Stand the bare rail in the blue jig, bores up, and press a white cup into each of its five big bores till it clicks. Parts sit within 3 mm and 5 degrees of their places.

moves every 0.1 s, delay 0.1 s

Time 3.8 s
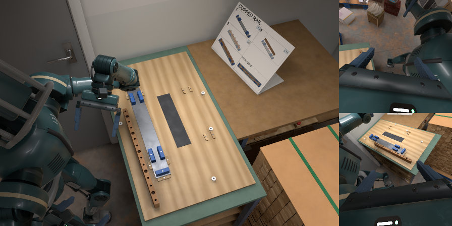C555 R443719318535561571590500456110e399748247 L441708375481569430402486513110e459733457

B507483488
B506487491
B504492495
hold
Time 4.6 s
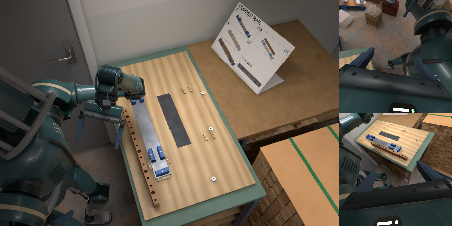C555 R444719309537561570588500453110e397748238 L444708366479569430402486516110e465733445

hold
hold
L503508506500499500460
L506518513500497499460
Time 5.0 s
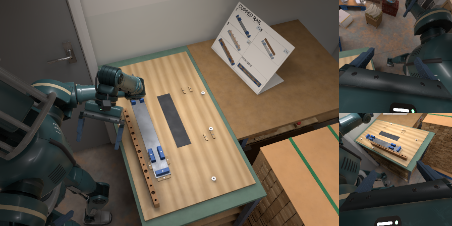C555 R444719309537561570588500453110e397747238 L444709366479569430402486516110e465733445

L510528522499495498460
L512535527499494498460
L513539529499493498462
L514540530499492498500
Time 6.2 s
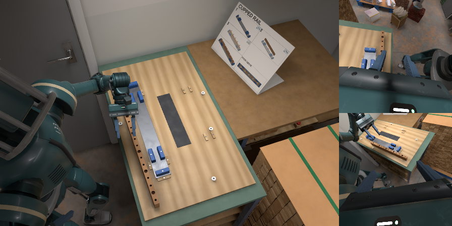C555 R444719309537561570588500453110e397748238 L460757402512565425402496481050e412771482

L512545523500491498500e451520497
L511547517500492498500
L508547508500493498500
L506545502500494498500
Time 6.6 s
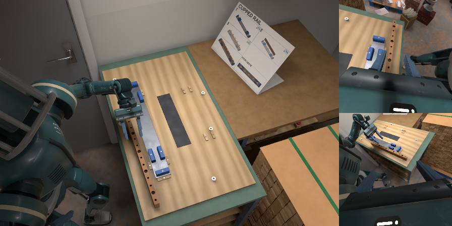C555 R444719309537561570588500453110e397747238 L465774410522564426404499470050e398777480

L504535498500496499500
L502524497500498500500
L501512498500499500500
L500504499
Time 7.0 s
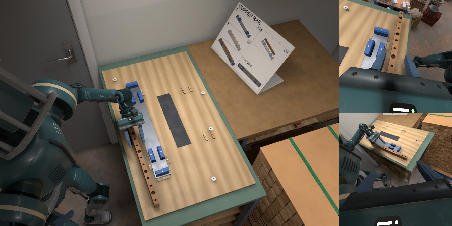C555 R444719309537561570588500453110e397748238 L466787409526563427406500466050e388782476

hold
hold
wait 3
L501508496
L503517493
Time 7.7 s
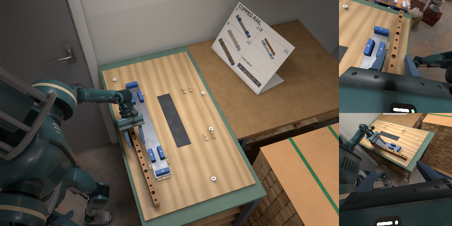C555 R444719309537561570588500453110e397748238 L466788409527563427406500466050e387782476

L504522492
L503522492500500500482
L502517493
L502512495e500505493
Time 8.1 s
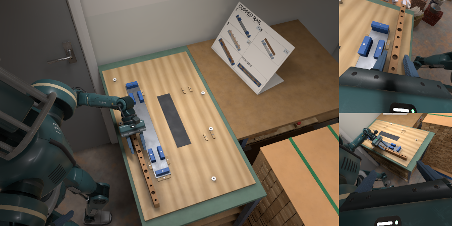C555 R444719309537561570588500453110e397747238 L467796405527563427406500466040e387784473

Le501504495
hold
hold
L500500500500500500478
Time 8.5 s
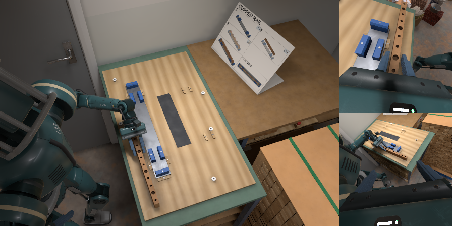C555 R444719309537561570588500453110e397747238 L468798404527563427406500466032e386786471

hold
hold
hold
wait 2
L500493500
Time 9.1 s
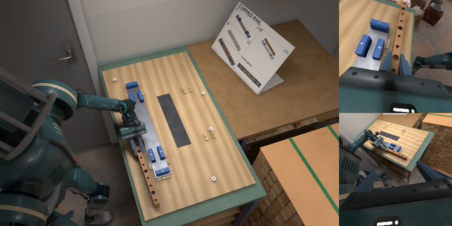C555 R444719309537561570588500453110e397747238 L468799404526563427406500466021e386786471

L500485500
L500474500
L501468503
L502472513
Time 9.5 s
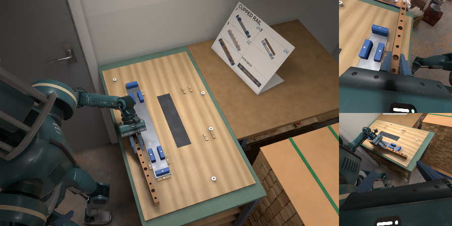C555 R444719309537561570588500453110e397747238 L468791404527563427406500466021e389785472

L504479523500501500500
L505489532e498491510
L506495536
L505499537
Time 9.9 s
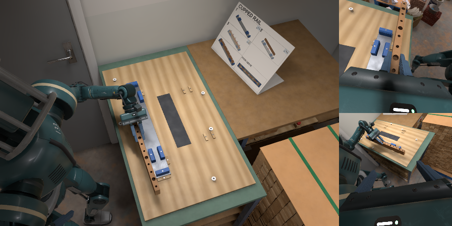C555 R444719309537561570588500453110e397747238 L470784417526563427406500467021e390780478

L505500537500500500500
L506500537
L506500536500501500500
L506500536
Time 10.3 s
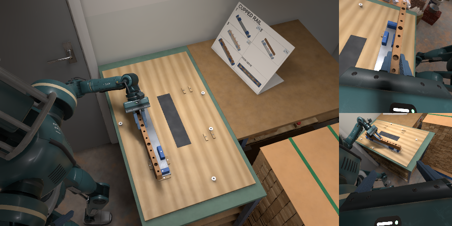C555 R444719309537561570588500453110e397748238 L472784433525563426405500468021e388776482

L505501535
L503505527
L502508516
L501506507
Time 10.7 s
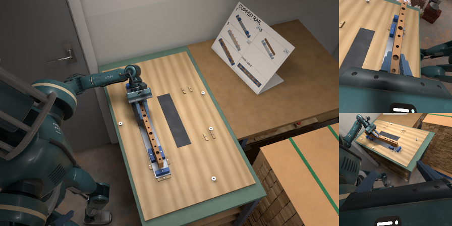C555 R444719309537561570588500453110e397748238 L473786444525563426405500468021e388774483

hold
L500500500
hold
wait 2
L499507500
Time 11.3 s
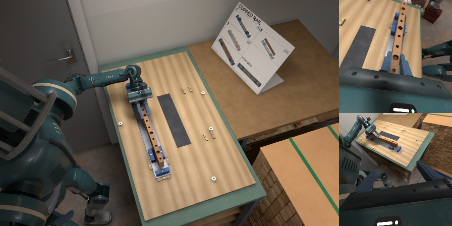C555 R444719309537561570588500453110e397747238 L473787445525563427405500468021e388774483

L499514500500500499500
L499518500e496509492
L500517500e497508492
L500515500
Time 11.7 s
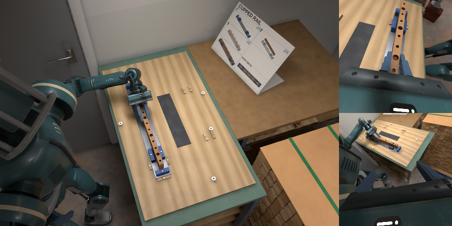C555 R444719309537561570588500453110e397747238 L473794445525563427405500468021e387777481

L500511500
L500506500
L500502500500500500513
hold
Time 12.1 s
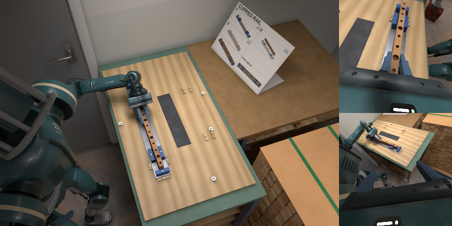C555 R444719309537561570588500453110e397747238 L473797445525563426405500468021e386778480

hold
hold
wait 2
L500489500
L498477500500499500500
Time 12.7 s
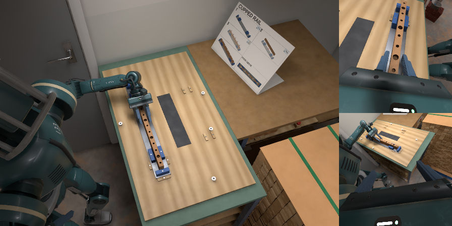C555 R444719309537561570588500453110e397748238 L473797445525563427405500468034e386778480

L488471503500495500500
L476472507500491500500
L463483511499488500500
L456496513499486500500
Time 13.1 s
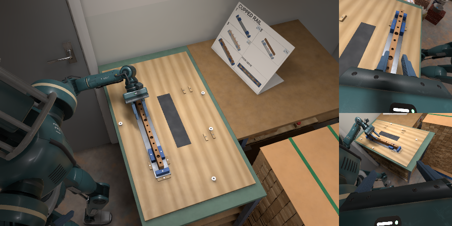C555 R444719309537561570588500453110e397748238 L466785447532563429409501459034e375776479

L452503514500484501500e440508465
L453504514500484501500
L455510511500486501500
L461516508500489500500
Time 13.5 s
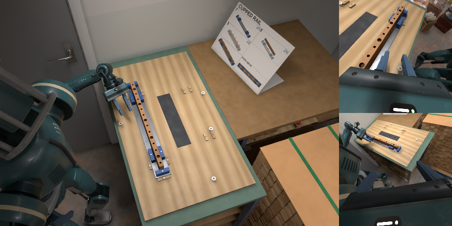C555 R444719309537561570588500453110e397748238 L449786452545563437419500442034e357778468

L477519502500493500500
L493518497500496500500
L501512497
L501505499500500501500
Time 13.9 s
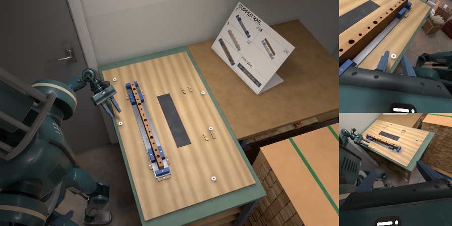C555 R444719309537561570588500453110e397747238 L439793452553563443426500432034e344778453

hold
hold
hold
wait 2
L504508496
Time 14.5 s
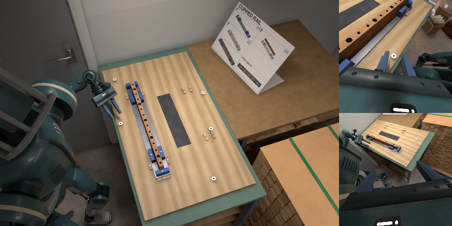C555 R444719309537561570588500453110e397747238 L439794452552563443426500432034e344778453

L507516492
L509520490
L508520491500500500493
L506516494
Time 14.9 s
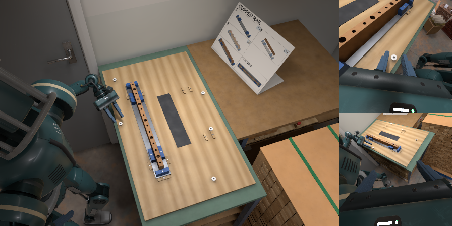C555 R444719309537561570588500453110e397748238 L442800449552563443426500432034e346781451

L503511497
L501506499
hold
hold
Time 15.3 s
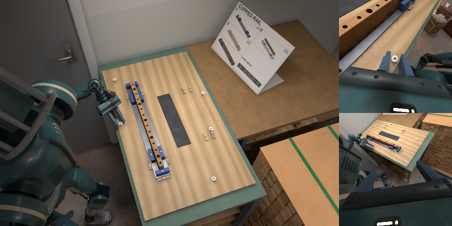C555 R444719309537561570588500453110e397747238 L443804448552563443426500432027e346782450

L500500500500500500483
hold
hold
hold
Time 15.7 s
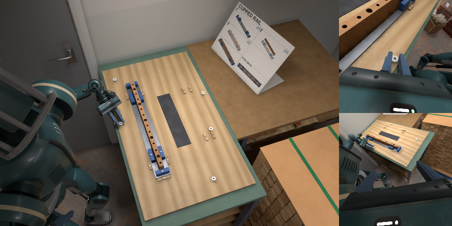C555 R444719309537561570588500453110e397747238 L443804448552563443426500432017e346782450

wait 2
L500491500
L501481500
L506472499500499500500
L514468498500498499500
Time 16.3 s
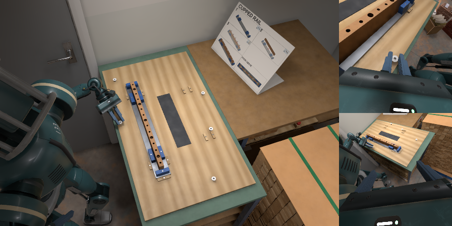C555 R444719309537561570588500453110e397747238 L443799448552563443426500432017e347781453

L528472496500497499500e527508520
L540480495500496500500e538511522
L546486494500496500500
L546489495500496500500
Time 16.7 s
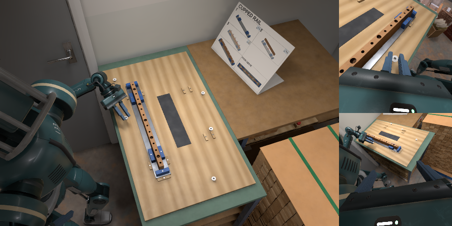C555 R444719309537561570588500453110e397747238 L454790447555563445429500429017e357784460

L543491495500496499500
L539494496500496499500
L528501497
L516506498
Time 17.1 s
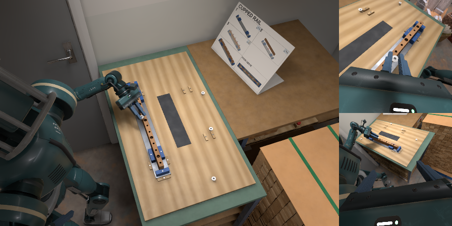C555 R444719309537561570588500453110e397748238 L474785445558563448433500425017e376785469

L507505499500499500500
L502502500
hold
hold
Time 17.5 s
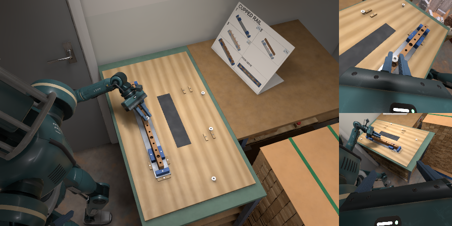C555 R444719309537561570588500453110e397748238 L477787444558563449434500425017e377786469

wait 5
L495503503
L491505505
L493506503
L497507501
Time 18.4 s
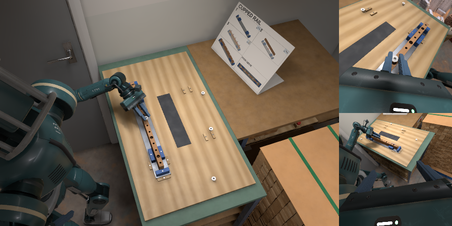C555 R444719309537561570588500453110e397748238 L475788445559563449434500425017e375786468

L500508500
L500507500
L500505500
L500503500500500500510
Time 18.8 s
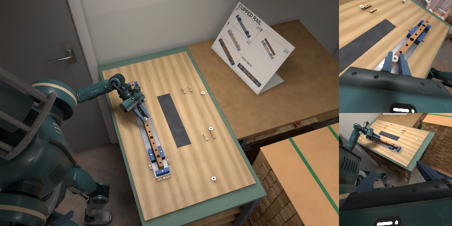C555 R444719309537561570588500453110e397748238 L474791446558563449434500425017e373786467

L500502500500500500508
hold
hold
L500499500
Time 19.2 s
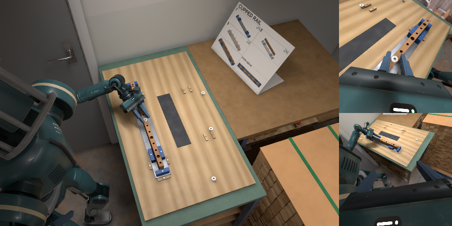C555 R444719309537561570588500453110e397748238 L474792446559563449434500425025e373786466

L500495500
L500491501e504501501
L499493501
hold
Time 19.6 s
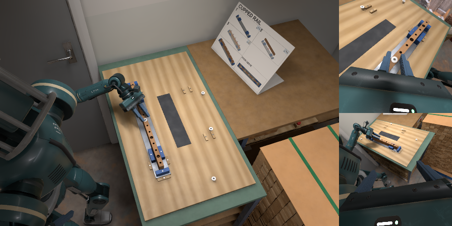C555 R444719309537561570588500453110e397748238 L474790446559563449434500425025e374786467

hold
L500500500500500500475
hold
hold
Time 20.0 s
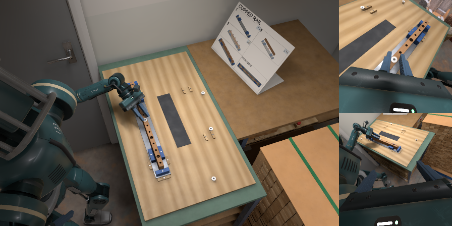C555 R444719309537561570588500453110e397748238 L474790446558563449434500425018e374786467

hold
hold
hold
L500501500
L500505500
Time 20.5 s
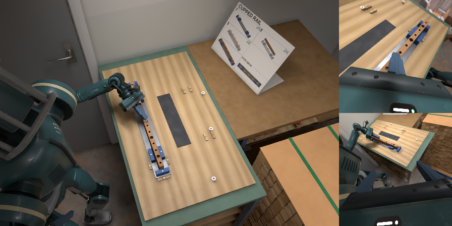C555 R444719309537561570588500453110e397748238 L474790446558563449434500425000e374786467

L500509500
L500510500
L500510500
L500512500
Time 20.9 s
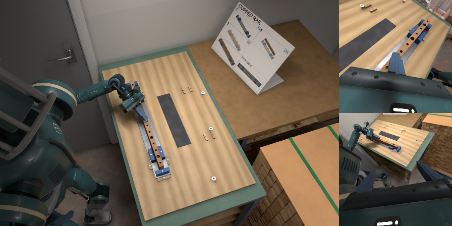C555 R444719309537561570588500453110e397747238 L474792446559562449434501425000e373787466

L500514500
hold
L499514501
L499514501
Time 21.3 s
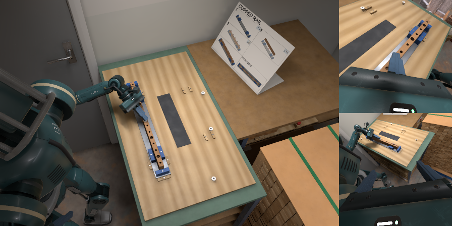C555 R443719309537561570588500453110e397748238 L474792446560561448434502425000e372787465

hold
L499512500
L499503500
L503492501502500504534
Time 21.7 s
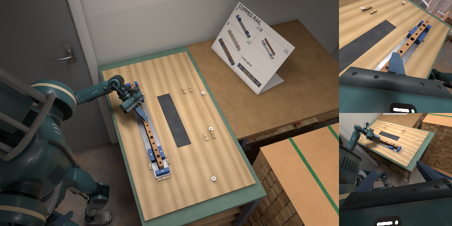C555 R443719309537561570588500453110e397748238 L474792446560561448434501425000e372787465

L517482501501501502500
L532477500500502500500
L543486500499502499500e547496513
L549496501e548497506
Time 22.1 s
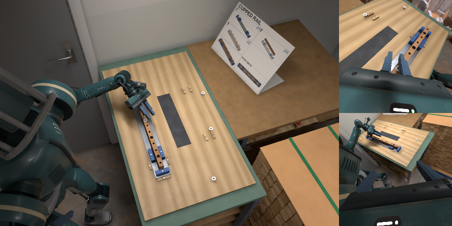C555 R444719309537561570588500453110e397747238 L483785446558562448433500426023e382785471

L551501501499501499500e548496502
L552501501499502498500e547494500
L552501501499502498500e547492496
L552501501499502498500e547490493
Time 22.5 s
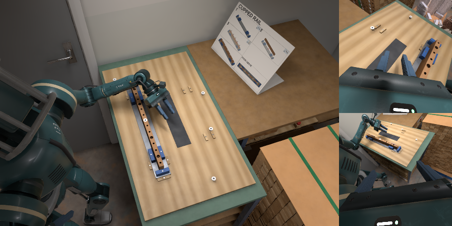C555 R444719309537561570588500453110e397747238 L508785447557561445430500428034e407782473

L551502501499502498500e547489490
L552502501499502498500e547487488
L552502500499502499500e547483485
L551504499499501499500e547480482
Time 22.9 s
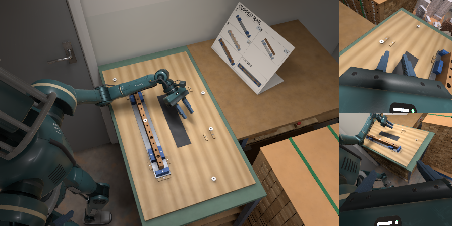C555 R444719309537561570588500453110e397747238 L529786447556559442428500431034e428776468

L548510497499501498500
L542516495499501498500
L529518494
L515517493
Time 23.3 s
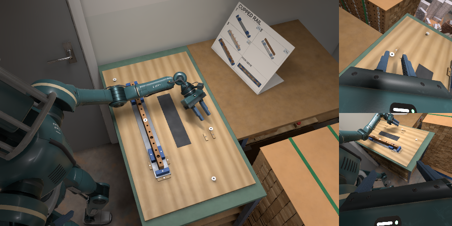C555 R444719309537561570588500453110e397747238 L546790447556557440426500432034e441769463

L505511495500500500500
hold
L500501500
hold
hold
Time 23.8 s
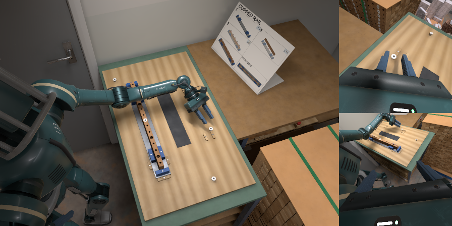C555 R444719309537561570588500453110e397748238 L548794445556557440426500432034e445767460

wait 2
L504508495
L508516491
L510521489
L509520490500500500493
